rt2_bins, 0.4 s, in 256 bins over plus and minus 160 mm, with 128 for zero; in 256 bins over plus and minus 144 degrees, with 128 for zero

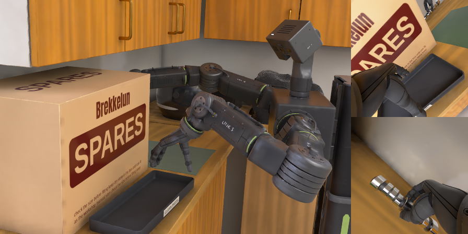R 734 -211 73, 0 0 -100, 99 -16 0, 27, tips 12 18 105, 19 58 106, 4 58 106, -9 35 47, -18 35 43. L 404 292 109, 0 0 -100, -97 25 0, 81, tips 13 10 103, 18 -89 104, 3 -90 105, -11 -90 102, -24 -88 86. Base. Camera 241 1352 515, 15 -96 -25, -99 -16 4

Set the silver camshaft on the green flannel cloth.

0 72 153 128 128 128 128 217 128 128 128 128 128 128 128 128 128 128 128 128 128 128 128 128 128 128 128 128 128 0 128 128 128 128 128 128 128 128 128 128 128 128 128 128 128 128 128 128
